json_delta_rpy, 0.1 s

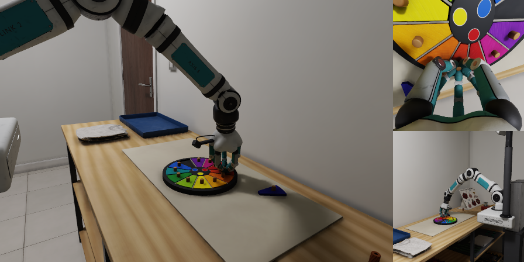R 734 -43 42, 19 17 -97, 91 35 24, 10, tips 0 -14 146, 14 -4 147, 8 11 147, -7 10 147, -12 -4 147. Base. Camera 244 -625 386, 52 81 -28, 85 -53 3

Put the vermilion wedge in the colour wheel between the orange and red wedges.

{"arm": {"grip": 0.10, "thumb": {"thumb_x": 0.0, "thumb_y": -2.0, "thumb_z": -0.1}, "index": {"index_x": 2.1, "index_y": 0.1, "index_z": -1.1}, "middle": {"middle_x": 2.6, "middle_y": 2.2, "middle_z": -0.7}, "ring": {"ring_x": -1.1, "ring_y": 1.3, "ring_z": -0.9}, "little": {"little_x": -2.9, "little_y": -1.1, "little_z": -0.9}}}
